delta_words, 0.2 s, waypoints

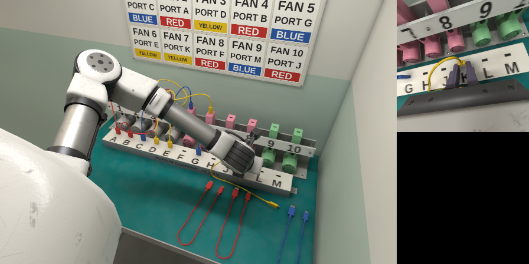R 138 629 574, 23 78 59, 93 1 -37, 16. Base. Camera 691, -1 65 76, 100 1 0

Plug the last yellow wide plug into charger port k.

R right 1 down 7 away 1 tipaway 0 close 16 B500500500
